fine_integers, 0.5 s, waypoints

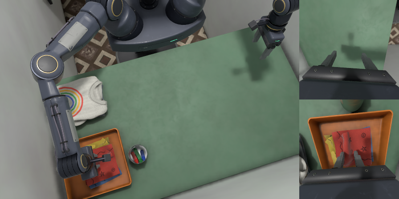R 608 -415 65, 0 8 -100, 100 1 0, 30. L 370 350 171, 20 -3 -98, -96 17 -21, 80. Base. Camera 653 -196 984, -24 7 -97, 29 96 0
60765,-41451,6508,-21716,-21877,-823,3024,37032,34982,17147,-19317,22917,-2358,8020,0,0,0

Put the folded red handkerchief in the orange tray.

60846,-41361,6438,-21712,-21895,-832,7024,37035,35043,17127,-19322,22921,-2375,8020,21,-19,1
